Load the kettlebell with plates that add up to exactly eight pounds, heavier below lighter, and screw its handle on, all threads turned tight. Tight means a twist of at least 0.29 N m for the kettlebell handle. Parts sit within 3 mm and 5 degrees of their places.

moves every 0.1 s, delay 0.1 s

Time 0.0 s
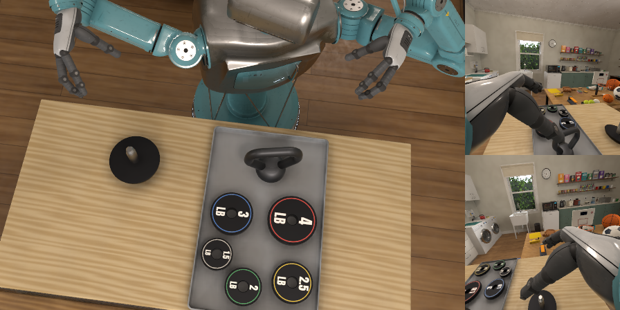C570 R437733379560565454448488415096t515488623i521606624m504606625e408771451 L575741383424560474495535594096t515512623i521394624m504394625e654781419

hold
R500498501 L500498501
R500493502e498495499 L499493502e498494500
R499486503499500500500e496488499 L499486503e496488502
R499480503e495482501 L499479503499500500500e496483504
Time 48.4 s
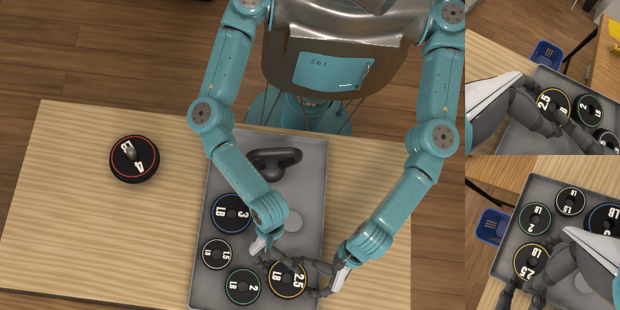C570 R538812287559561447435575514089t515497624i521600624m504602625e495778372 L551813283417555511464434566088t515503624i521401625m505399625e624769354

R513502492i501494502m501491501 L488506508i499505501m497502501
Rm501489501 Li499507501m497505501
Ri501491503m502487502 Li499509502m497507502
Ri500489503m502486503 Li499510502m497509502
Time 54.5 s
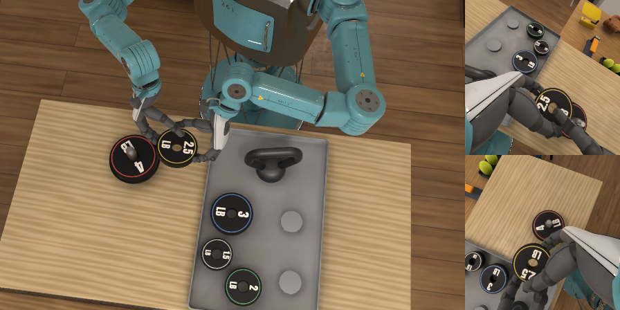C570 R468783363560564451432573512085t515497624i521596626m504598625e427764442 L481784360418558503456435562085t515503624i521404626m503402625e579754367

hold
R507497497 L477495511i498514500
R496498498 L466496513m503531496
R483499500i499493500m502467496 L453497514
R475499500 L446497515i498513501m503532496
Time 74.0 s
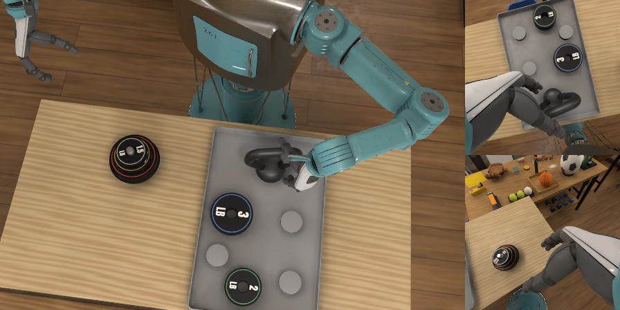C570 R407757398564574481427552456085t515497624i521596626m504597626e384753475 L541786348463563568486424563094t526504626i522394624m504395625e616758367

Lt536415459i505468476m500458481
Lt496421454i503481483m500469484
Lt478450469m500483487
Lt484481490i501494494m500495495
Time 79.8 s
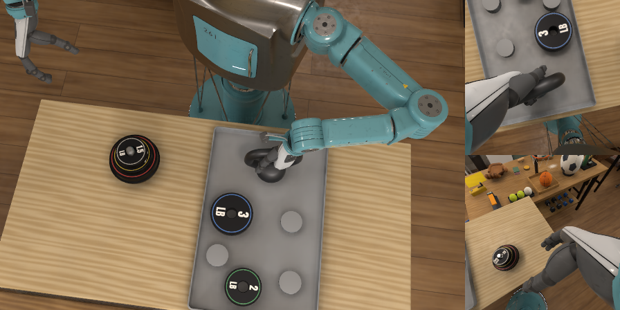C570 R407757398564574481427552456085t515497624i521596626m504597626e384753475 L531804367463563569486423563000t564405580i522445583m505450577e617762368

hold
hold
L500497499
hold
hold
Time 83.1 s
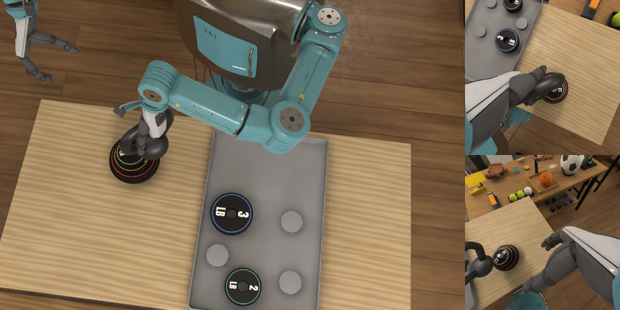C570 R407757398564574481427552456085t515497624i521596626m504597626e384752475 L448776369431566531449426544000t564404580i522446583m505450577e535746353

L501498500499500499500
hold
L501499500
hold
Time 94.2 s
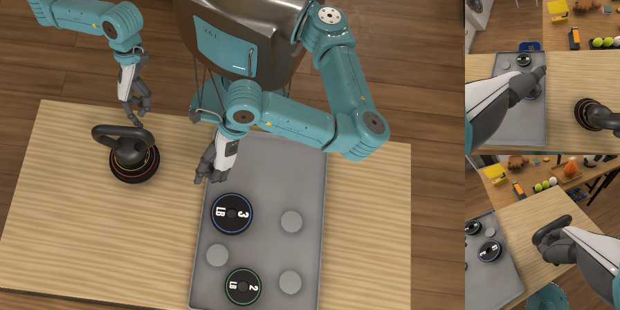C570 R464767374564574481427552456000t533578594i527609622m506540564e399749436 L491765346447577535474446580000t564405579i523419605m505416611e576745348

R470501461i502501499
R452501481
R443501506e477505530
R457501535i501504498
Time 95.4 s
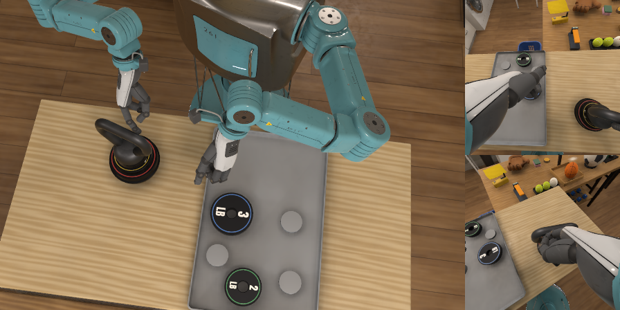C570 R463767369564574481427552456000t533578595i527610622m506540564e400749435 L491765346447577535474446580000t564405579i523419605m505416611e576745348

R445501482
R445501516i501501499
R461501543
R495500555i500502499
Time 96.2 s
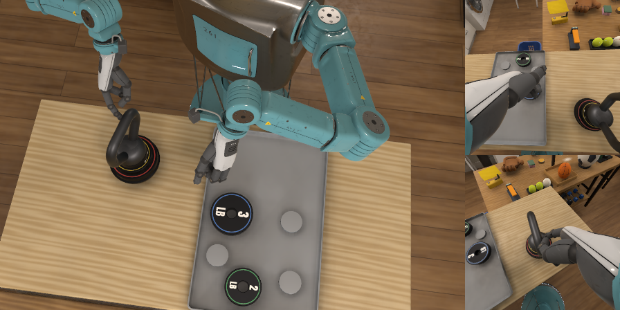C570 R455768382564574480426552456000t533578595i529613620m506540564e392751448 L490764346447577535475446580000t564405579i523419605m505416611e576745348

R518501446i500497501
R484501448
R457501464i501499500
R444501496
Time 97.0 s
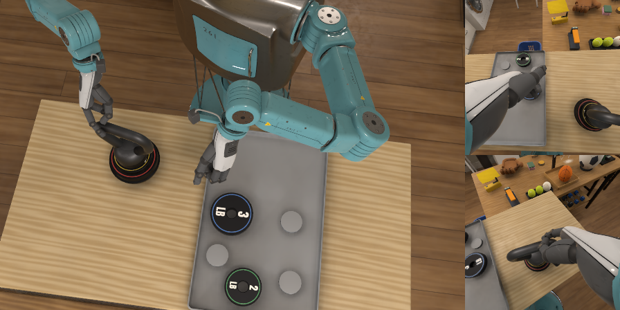C570 R442768375564574480427552456000t533578595i530611621m506540564e392752446 L490765346447577535475446580000t564405579i523419605m505416611e576745348

R554501516
R552501482i499498501
R537500456
R505500446i500497501
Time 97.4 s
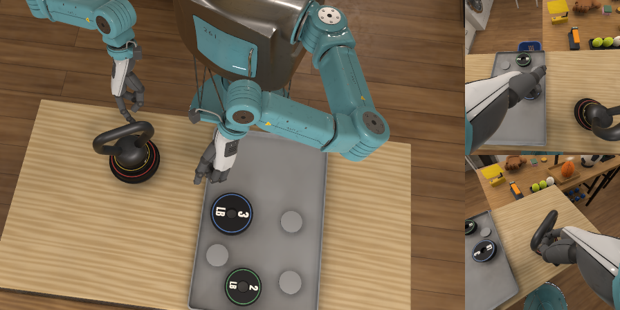C570 R461769377564575481426552456000t533578595i528611621m506540564e395749442 L491765346447577535475446580000t564405579i523419605m505416611e576745348

R474501450
R450501476i501500500
R441502505e477506531
R456501536i501504499
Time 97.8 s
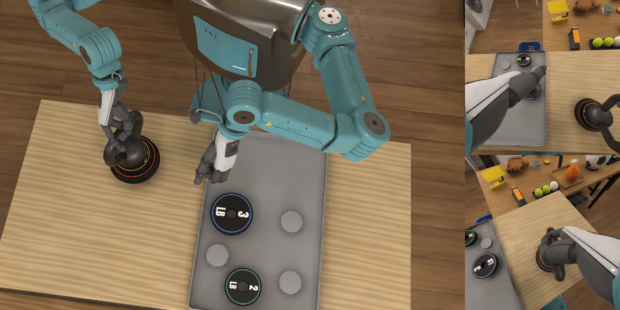C570 R450769362564574482427552456000t533578595i529607622m506540564e400750435 L491765346447577535474446580000t564405579i523419605m505416611e576745348

R482500554i500503499
R513500552i499501500
R533501538
R539501517
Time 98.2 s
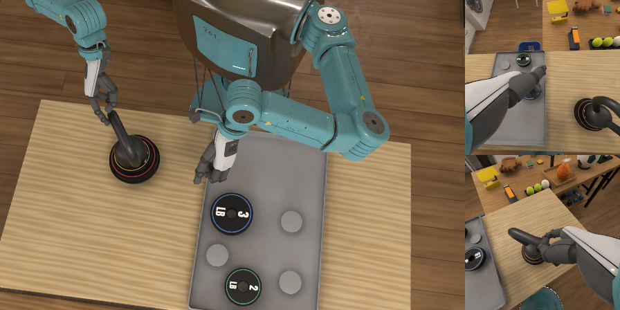C570 R446769381564574480427552456000t533578595i530612621m506540564e390752451 L491764346447577535475446580000t564405579i523419605m505416611e576745348

R536500502i499497501
R527500494
R518500493
R508500495i500499500
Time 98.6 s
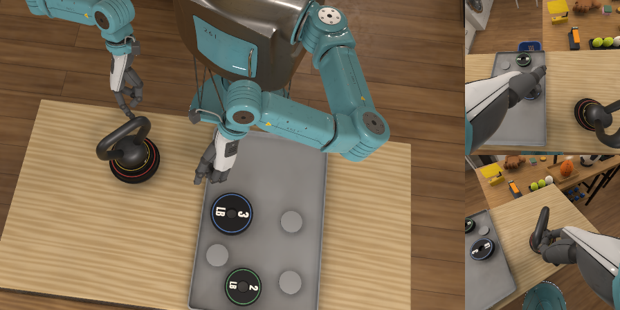C570 R459769383564574481427552456000t533578595i528610622m506540564e394750444 L491765346447577535474446580000t564405579i523419605m505416611e576745348

hold
Ri502498500
hold
Ri503498501
R503500497i503497501
R506500494
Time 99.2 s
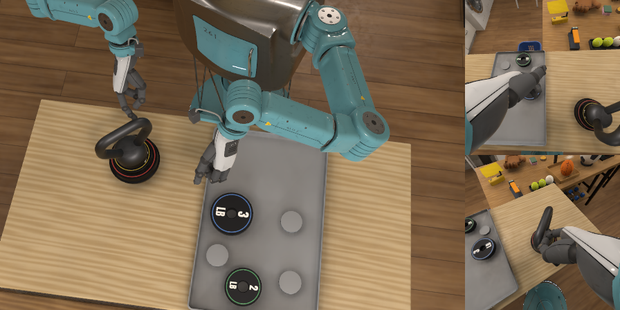C570 R460769382564574481426552457000t533578595i527611621m506540564e395750442 L491765346447577535475446580000t564405579i523419605m505416611e576745348

R508500491i504497501
R508500490
R507501491i505496502
hold
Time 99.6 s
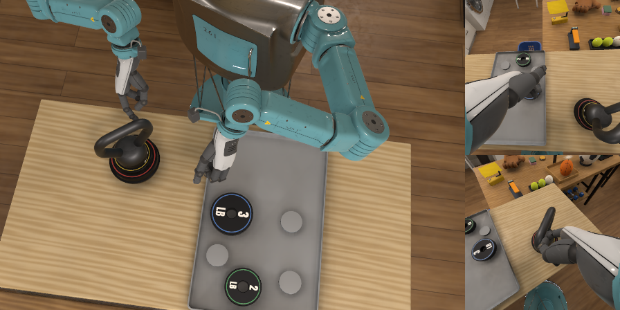C570 R461769380563575480425552458000t533578595i524612620m506540564e397749440 L490764346447577535474446580000t564405579i523419605m505416611e576745348

R504501495i507495502
hold
Ri508495502
Ri508495502
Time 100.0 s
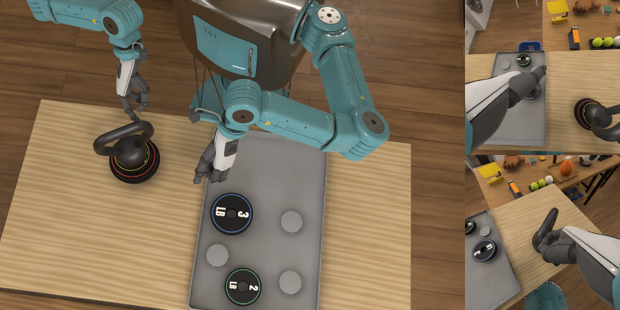C570 R462769379563575480425552458000t533578595i525611621m506540564e397749439 L490765346447577535474446580000t564405579i523419605m505416611e576745348

Ri508494502
R502500498i509495501
R497499503i510495501e495498509
R491495508i510494501e491499515
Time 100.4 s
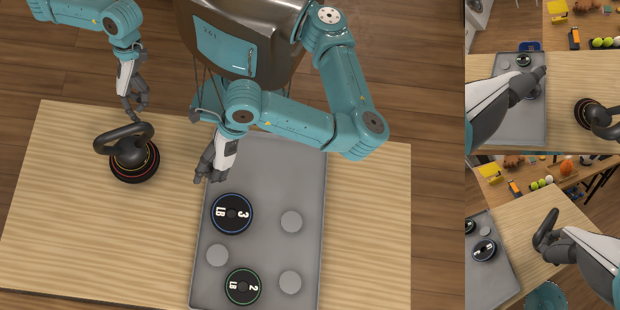C570 R462769380563575481425552458000t533578595i527610621m506540564e397749439 L490765346447577535474446580000t564405579i523419605m505416611e576745348

R486482510e491495516
R483472512i505497500e493489516
R480471520i497503499
R477475530i495504499
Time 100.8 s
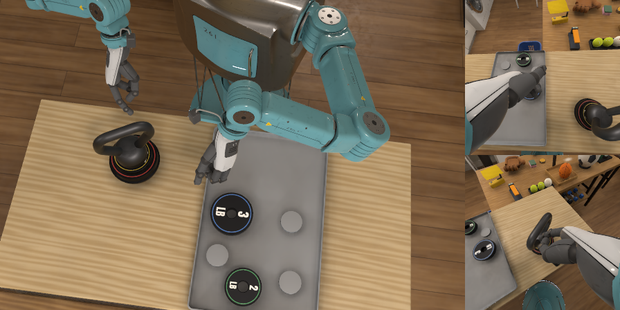C570 R456761384564574481427552457000t533578595i536605622m506540564e394746445 L491765346447577535475446580000t564405579i523419605m505416611e576745348

R475483538i494504499
R475488541i496502500
R475490543
R476491542
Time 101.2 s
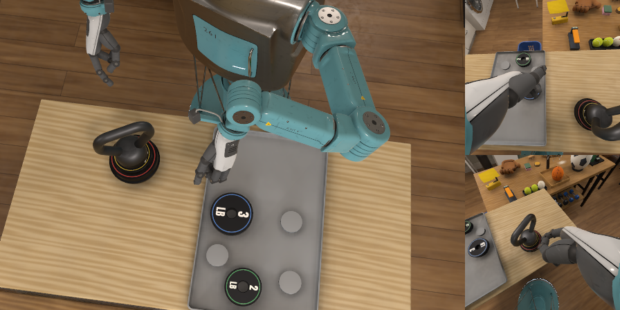C570 R445754400564574480427552456000t533578595i530609621m506540564e388745459 L491765346447577535475446580000t564405579i523419605m505416611e576745348

R478492538i499500500
R481493533
R485495526
R490497518
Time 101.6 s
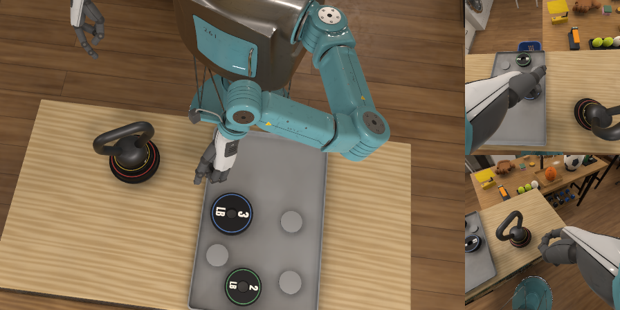C570 R436751415564574480427552456000t533578595i529609622m506540564e385746477 L491765346447577535475446580000t564405579i523419605m505416611e576745348

R495498509
hold
hold
hold
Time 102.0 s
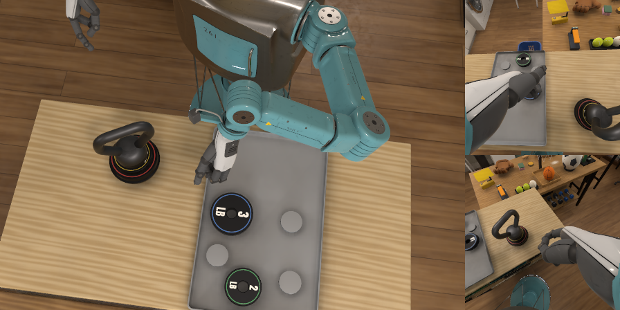C570 R434750419564574481427552456000t533578595i529609621m506540564e384747482 L491765346447577535474446580000t564405579i523419605m505416611e576745348

hold
hold
hold
hold
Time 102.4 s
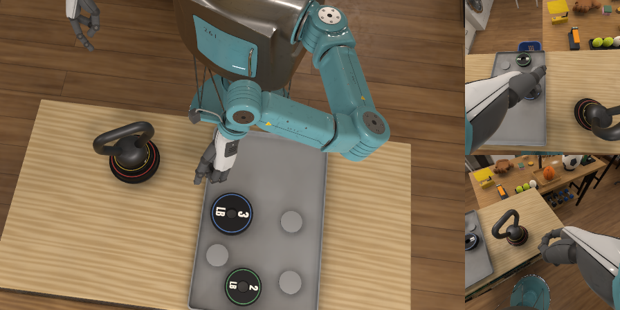C570 R434750419564574481427552456000t533578595i529609621m506540564e384747482 L491765346447577535474446580000t564405579i523419605m505416611e576745348

hold
hold
hold
hold
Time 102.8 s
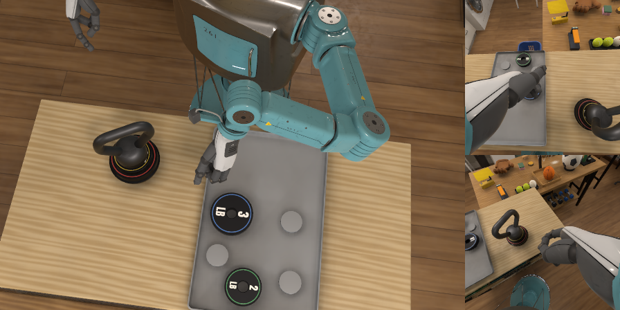C570 R434750419564574481427552456000t533578595i529609621m506540564e384747482 L491765346447577535475446580000t564405579i523419605m505416611e576745348

done
